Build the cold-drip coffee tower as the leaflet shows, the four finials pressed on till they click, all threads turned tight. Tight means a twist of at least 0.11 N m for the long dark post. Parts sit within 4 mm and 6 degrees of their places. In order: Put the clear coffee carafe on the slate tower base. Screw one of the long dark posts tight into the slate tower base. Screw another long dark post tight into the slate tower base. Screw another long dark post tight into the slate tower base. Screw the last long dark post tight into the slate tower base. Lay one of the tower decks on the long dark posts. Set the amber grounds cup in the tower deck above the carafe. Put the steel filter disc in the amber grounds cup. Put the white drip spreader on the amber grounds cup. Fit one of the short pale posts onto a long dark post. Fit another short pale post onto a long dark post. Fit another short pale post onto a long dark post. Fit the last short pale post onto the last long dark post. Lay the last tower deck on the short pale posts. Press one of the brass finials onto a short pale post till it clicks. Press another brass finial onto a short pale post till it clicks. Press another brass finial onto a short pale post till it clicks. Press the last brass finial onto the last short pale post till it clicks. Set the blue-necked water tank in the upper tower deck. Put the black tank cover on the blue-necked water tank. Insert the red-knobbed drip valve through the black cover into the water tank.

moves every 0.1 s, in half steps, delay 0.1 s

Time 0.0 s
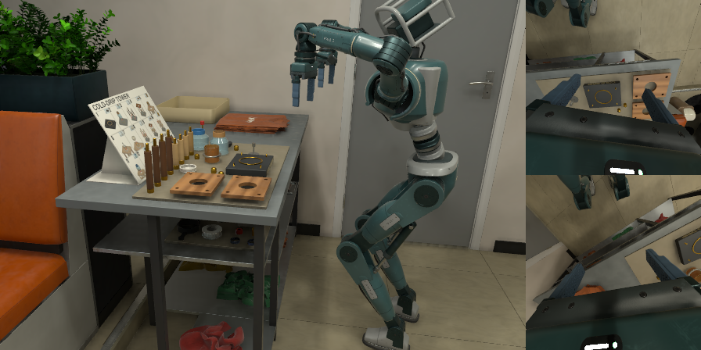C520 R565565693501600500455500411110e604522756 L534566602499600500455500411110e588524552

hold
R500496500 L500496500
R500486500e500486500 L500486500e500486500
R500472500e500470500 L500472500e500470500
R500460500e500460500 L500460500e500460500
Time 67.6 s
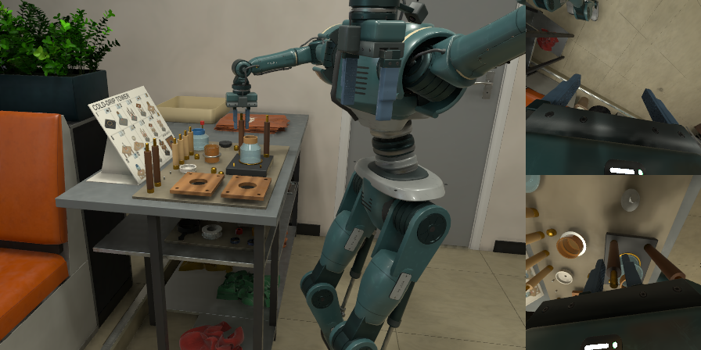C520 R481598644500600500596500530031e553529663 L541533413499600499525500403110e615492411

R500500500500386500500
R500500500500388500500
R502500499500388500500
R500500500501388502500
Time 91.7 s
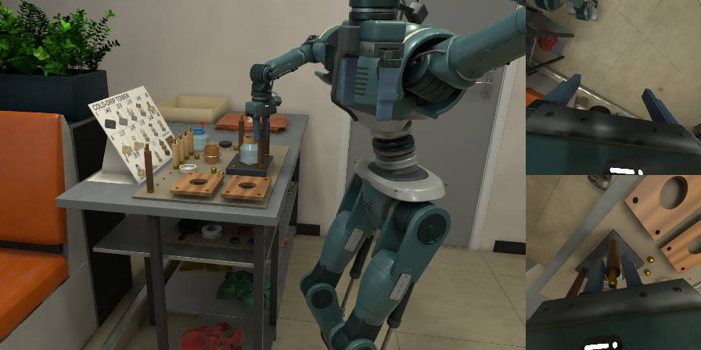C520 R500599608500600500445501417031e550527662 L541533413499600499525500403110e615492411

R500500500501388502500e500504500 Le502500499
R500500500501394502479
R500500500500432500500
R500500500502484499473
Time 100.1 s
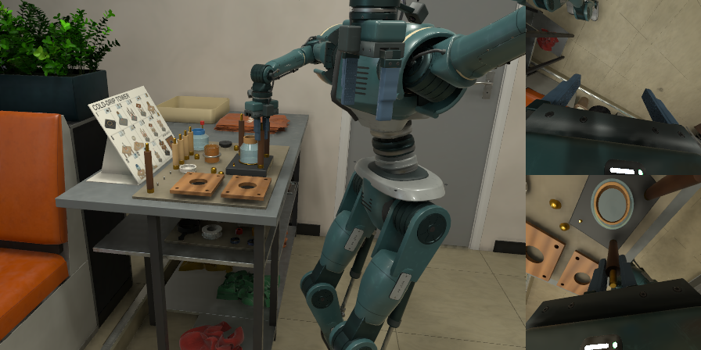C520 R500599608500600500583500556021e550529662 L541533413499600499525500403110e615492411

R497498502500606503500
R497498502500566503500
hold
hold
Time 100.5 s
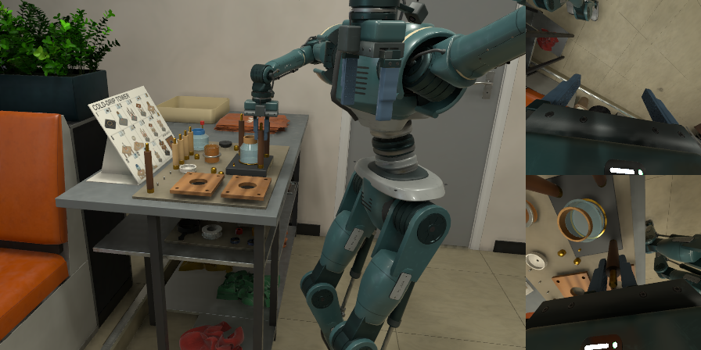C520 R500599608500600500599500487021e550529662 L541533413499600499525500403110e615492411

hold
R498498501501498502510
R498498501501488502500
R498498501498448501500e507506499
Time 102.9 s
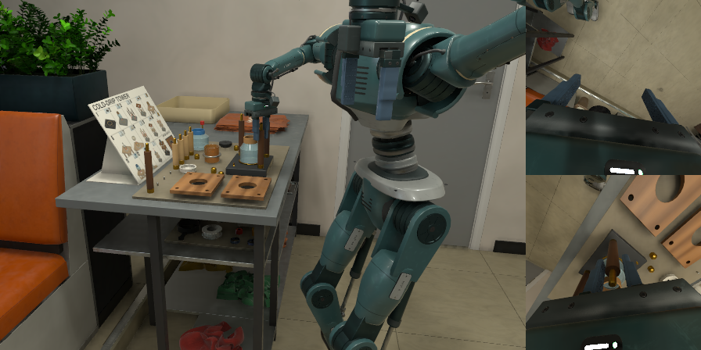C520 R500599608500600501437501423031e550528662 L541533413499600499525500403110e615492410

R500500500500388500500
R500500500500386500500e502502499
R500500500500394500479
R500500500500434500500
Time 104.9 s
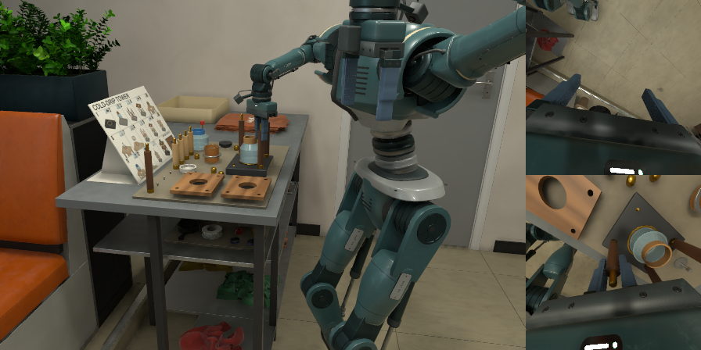C520 R500599608501600500454500589021e550528662 L541533413499600499525500403110e615492411

R496498498498618501500
R497498500498618501500e507504499
R496498501498610501500
R500498500500570500500
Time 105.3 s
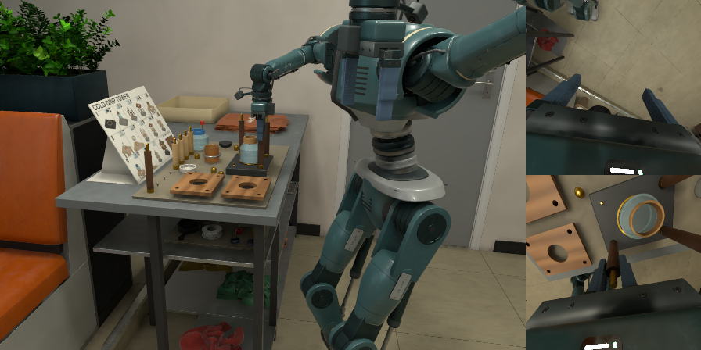C520 R500599608500600500529500596022e551528662 L541533413499600499525500403110e615492411

hold
hold
hold
R503500498499502498513
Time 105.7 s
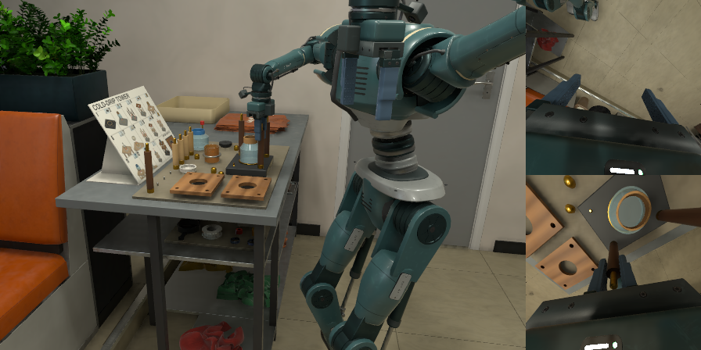C520 R500599608500600500548500588021e550528662 L541533413499600499525500403110e615492411

hold
R502500499498500501500
R500500500
hold
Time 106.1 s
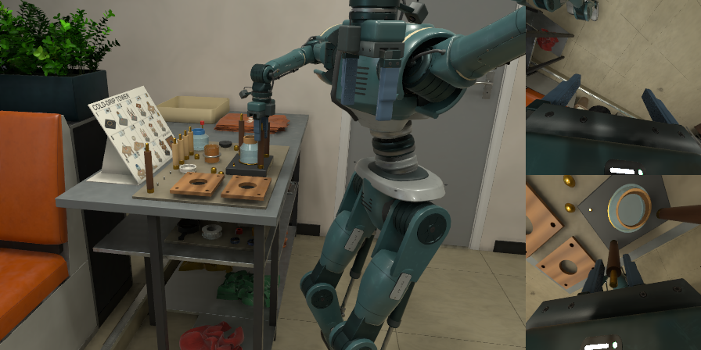C520 R500599608499600500548501588034e551528662 L541533413499600499525500403110e615492411

hold
R500470500
R497440500
R488418494500494500500
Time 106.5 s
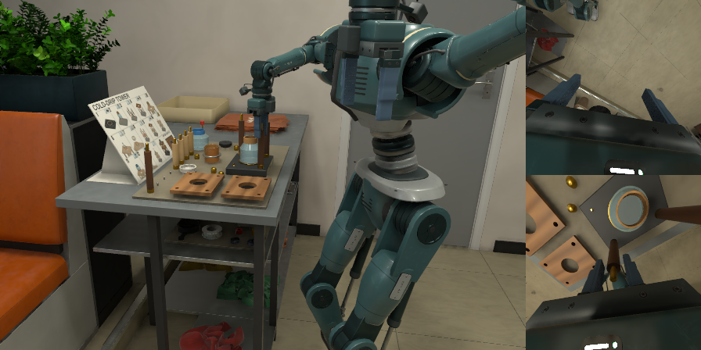C520 R500594608499600499548501588034e552528662 L541533413499600499525500403110e615492411

R474408487502488499508
R445428472502474499500
R418460461502462499500
R400488452502454499500
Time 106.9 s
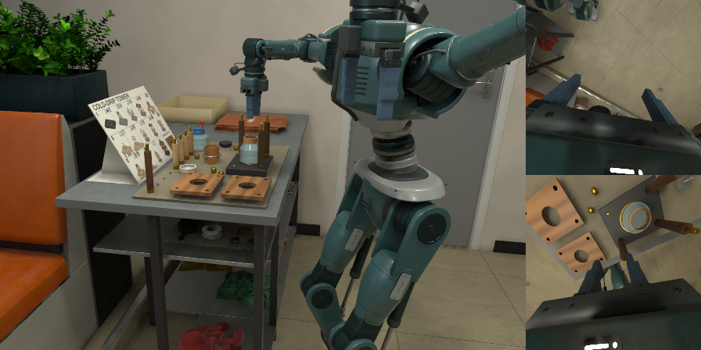C520 R488577602500600500531500595042e538527660 L541533413499600499525500403110e615492411

R396506447500452500500e390480455
R396512447500452500500e400476449
R396512450501450502500e405482442
R393510449501450502500
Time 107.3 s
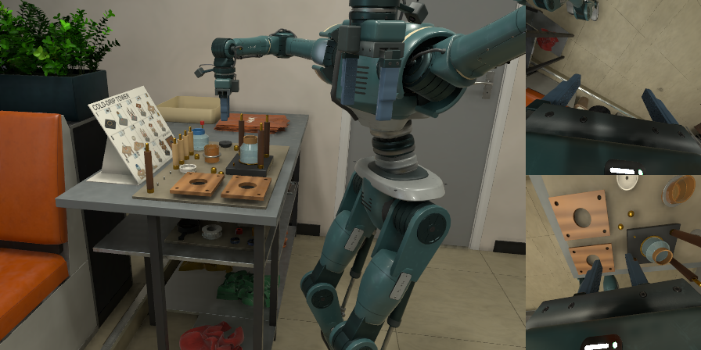C520 R468579592501600500499500600042e519523652 L541533413499600499525500403110e615492411

R392512448500450503500
R393514449500452503500
R393514449501452502500
R395512448501450502500
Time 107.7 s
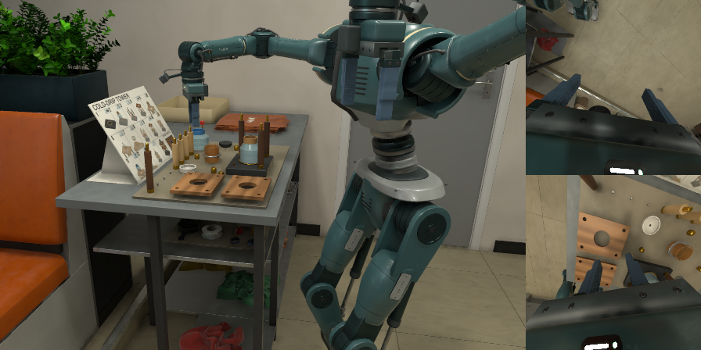C520 R445581580501600501462500592042e500522636 L541533413499600499525500403110e615492411

R395512448500450503500
R399514453500454503500
R407516457501458502500
R430520466501468502500
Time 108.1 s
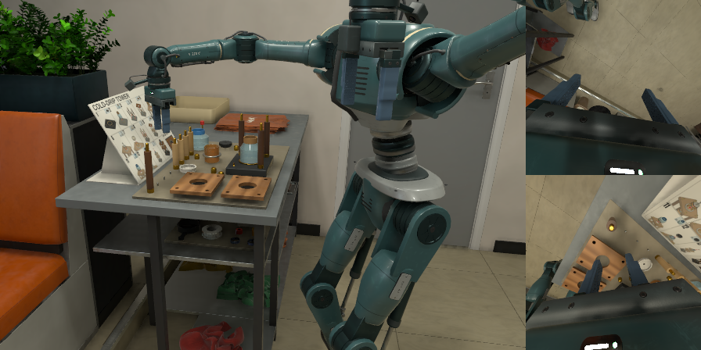C520 R423584569501600500432500573042e487524614 L541533413499600499525500403110e615492411

R453526479500478503500
R474520493501488504500
hold
R498502501
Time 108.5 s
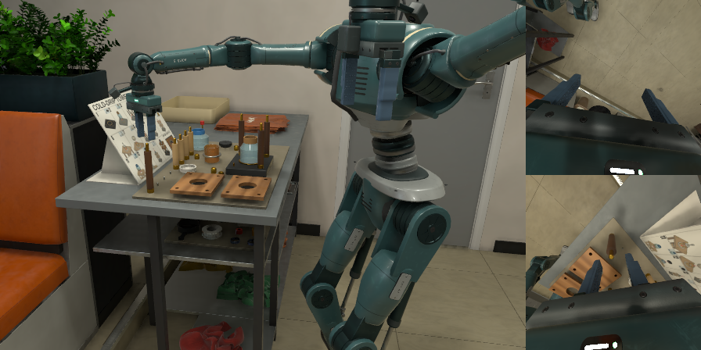C520 R415589564500600501422500562042e482528597 L541533413499600499525500403110e615492411

hold
hold
hold
hold
R502530496499500498500
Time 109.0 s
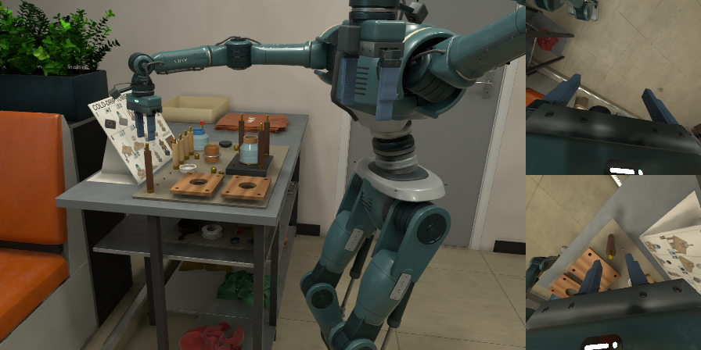C520 R414589564500600501422499562042e482528598 L541533413499600499525500403110e615492411

R504562492496500498500
R502572493
R499564498
R500548500
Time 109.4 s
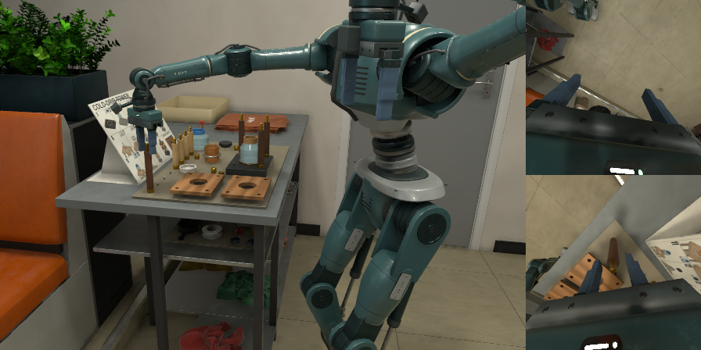C520 R415601563501600499422501562042e482533596 L541533413499600499525500403110e615492411

R501532502
R500516500
hold
hold
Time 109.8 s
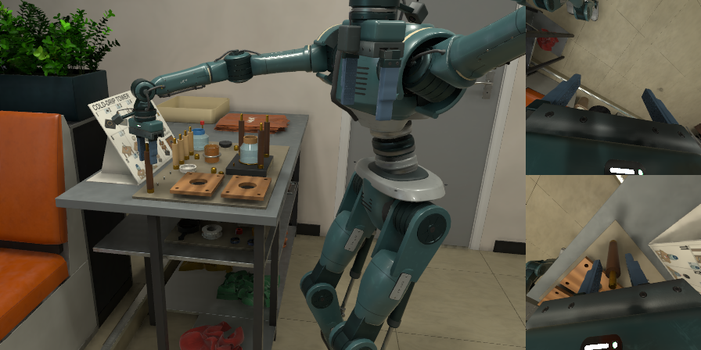C520 R415607563501600499422501562042e482537594 L541533413499600499525500403110e615492411

R500498500500500500460
R500500500500500500460
R500500500500500500460
R500500500500500500467
hold
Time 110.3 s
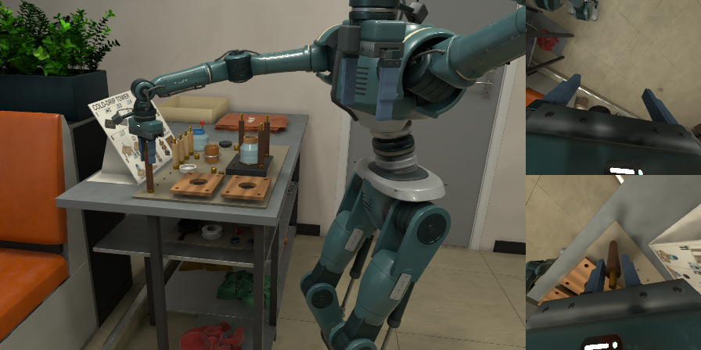C520 R415607563500600499422501562024e482537594 L541533413499600499525500403110e615492411

hold
hold
hold
R500480500
R502462503500498500500
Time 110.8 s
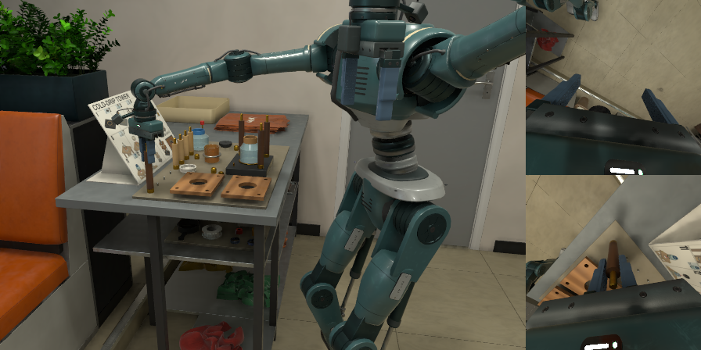C520 R415607563501600499422501562021e482537594 L541533413499600499525500403110e615492411

R516462513500488500500
R534470524502472499500
R559478542500452497500e526472597
R579486557499436498500
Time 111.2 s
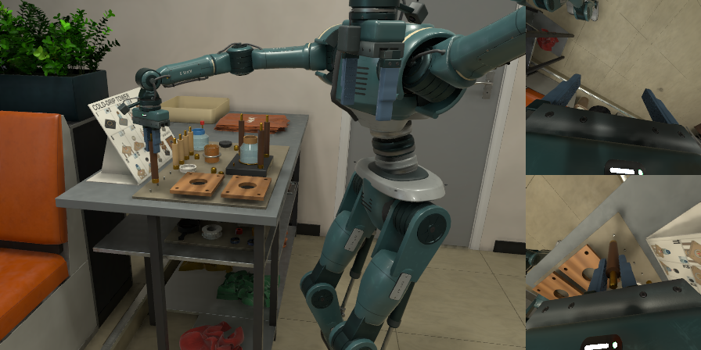C520 R420599567500600500413500549021e483533603 L541533413499600500525500403110e615492411

R592490567499426498500
R600490574500416497500
R602488577500412497500
R604490576500414497500
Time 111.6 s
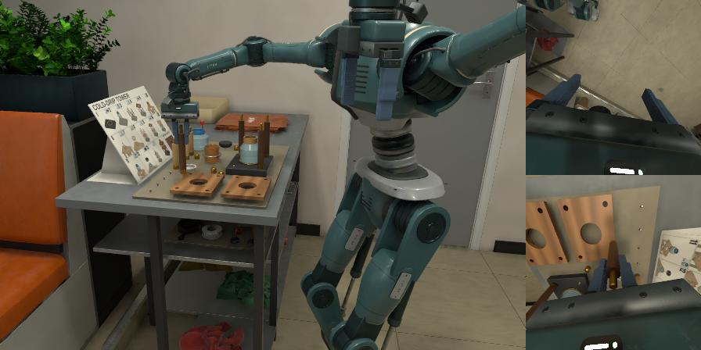C520 R440596583500600500400500492021e495528629 L541533413499600500525500403110e615492410

R604490576502414499500
R604488576502412499500
R599490572500416497500
R590494569500422497500
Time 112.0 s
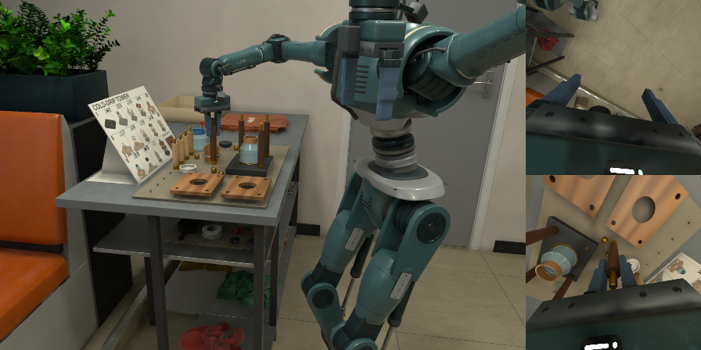C520 R463594600500600501426500433021e515527649 L541533413499600500525500403110e615492410

R572504555500438497500
R549514535502460499500
R525512518502480499500
R508504507499492498500
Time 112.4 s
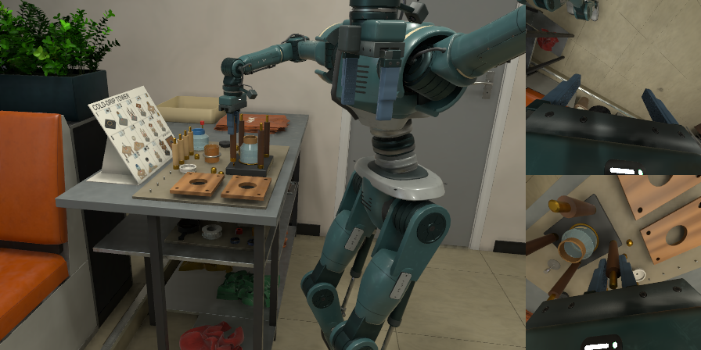C520 R477595610500600501458501409021e533527658 L541533413499600499525500403110e615492410

hold
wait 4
R498502501
R495504504
R494506505
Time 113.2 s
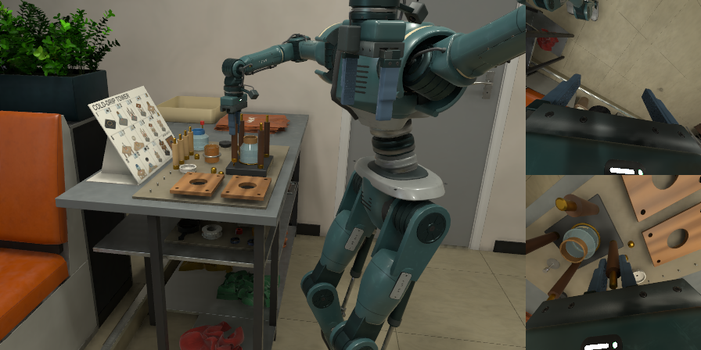C520 R477595611501600500460501408021e534527659 L541533413499600499525500403110e615492410

R497508502
R500508500
R500510500
R500510500
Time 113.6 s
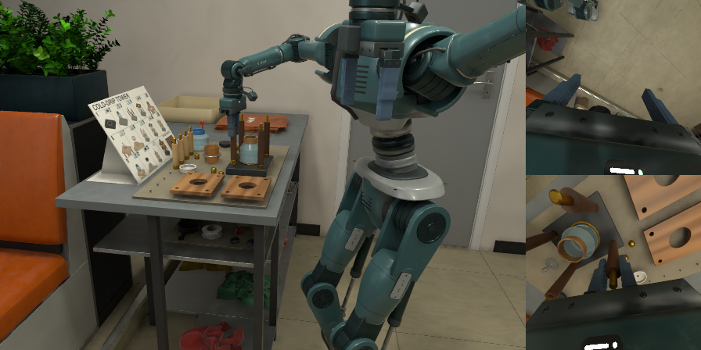C520 R476597611501600500460501408021e533527658 L541533413499600499525500403110e615492410

R500510500
R500508500
R500504500
R500500500
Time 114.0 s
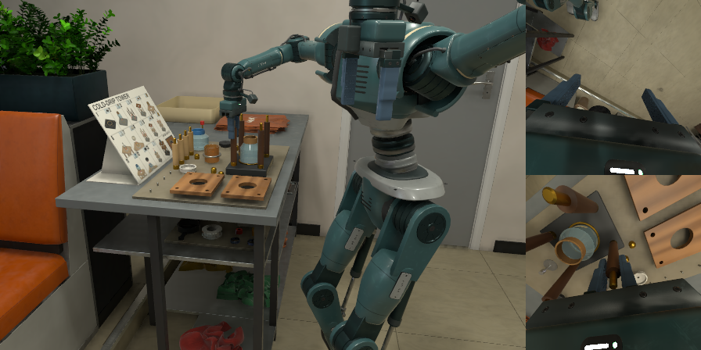C520 R476599611501600500460500408021e533527658 L541533413499600499525500403110e615492410

hold
hold
hold
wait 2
R498500501501546502500
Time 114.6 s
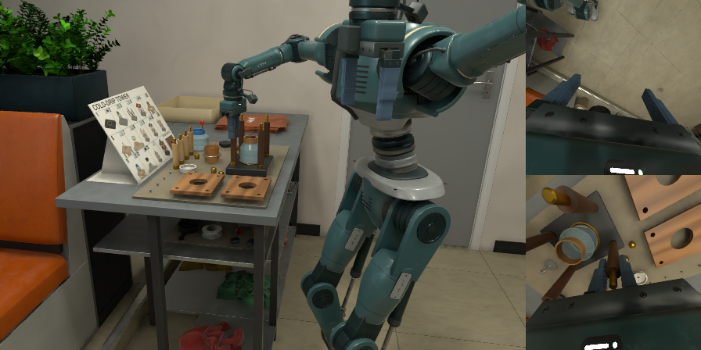C520 R476599611501600500460501408021e533527658 L541533413499600499525500403110e615492410

R498500501501592502500
R498500501501608502500
R498500501501608502500
R498500501500610500500
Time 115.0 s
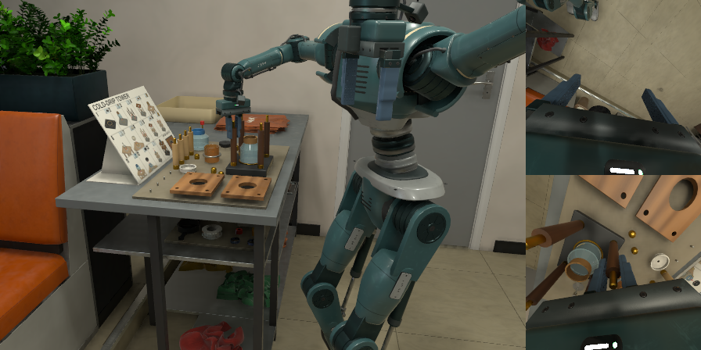C520 R476599611501600500408501461021e533527658 L541533413499600499525500403110e615492410

R498500501500610500500
R497500500500610500500
R497498500500608500500
R498498501500608500500
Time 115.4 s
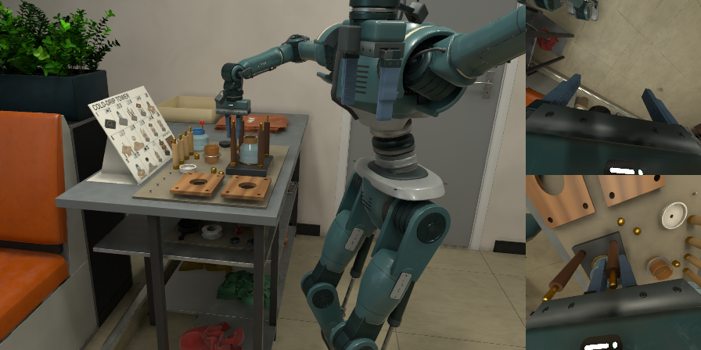C520 R476599611501600500406501533021e533527658 L541533413499600499525500403110e615492410

R498498501500610500500
R498498501500610500500
R498498501500608500500
R498498501500608500500
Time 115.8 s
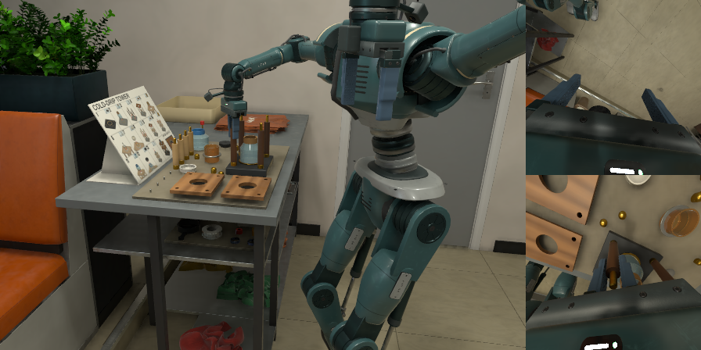C520 R476599611500600500470501595021e533527659 L541533413499600499525500403110e615492410

R498498501500610500500
R498498501500608500500
R500498500500608500500
R500498500498610501500
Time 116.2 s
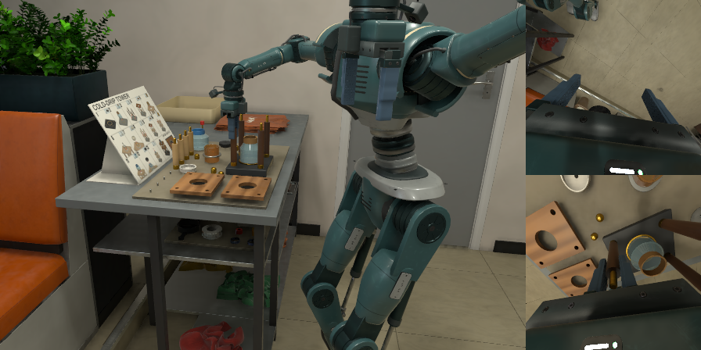C520 R476599611500600500551500586021e533527659 L541533413499600499525500403110e615492410

R500498500498608501500
R497498500498608501500
R497498500498608501500
R499498498498608501500
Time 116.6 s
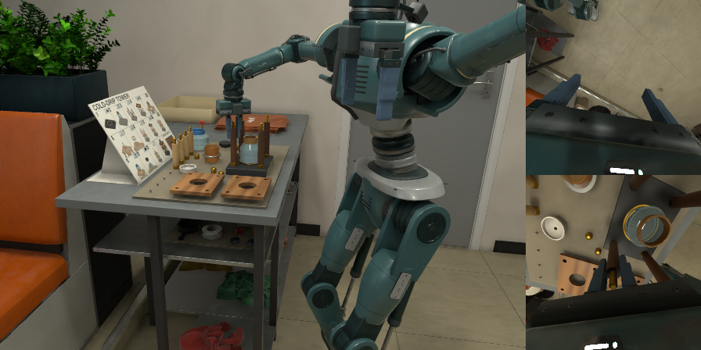C520 R476599611500600500595500530021e533527659 L541533413499600499525500403110e615492410

R499498498498602501500
R500498500498562501500
R499498498498522501500
hold
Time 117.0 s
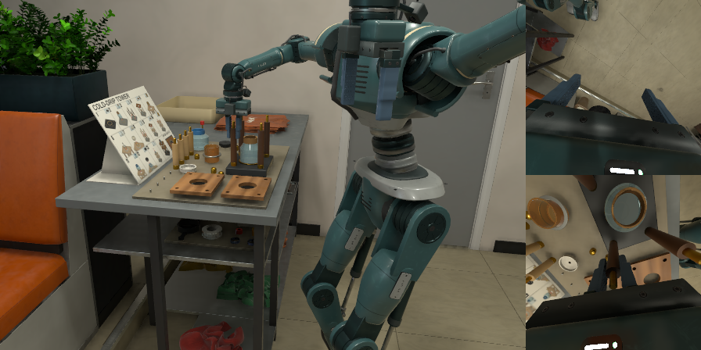C520 R476599611500600500596500472021e533527659 L541533413499600499525500403110e615492411

hold
R499498498498498501510
R499498498498488501500
R500500500500448500500
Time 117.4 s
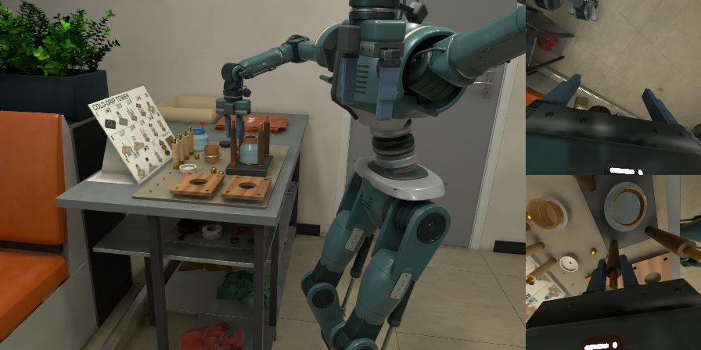C520 R476599611500600500596500473029e533527658 L541533413499600499525500403110e615492410

R501502502500408500500
R501500502500390500500
R501500502500388500500
R500500500500386500500
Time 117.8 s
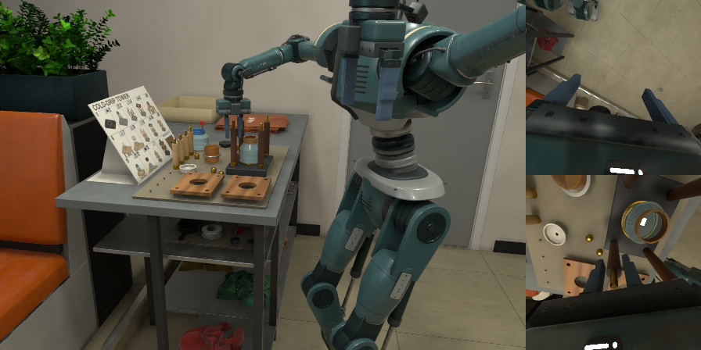C520 R476599611500600499591500540031e533527659 L541533413499600499525500403110e615492410

R500500500500386500500
R500500500500388500500
R500500500500386500500
R500500500500388500500
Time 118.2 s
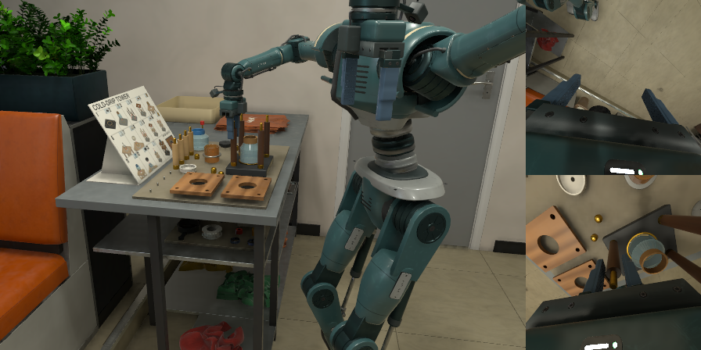C520 R476599611501600499518501598031e533528659 L541533413499600499525500403110e615492410

R500500500500386500500
R500500500500386500500
R500500500500388500500
R500500500500388500500
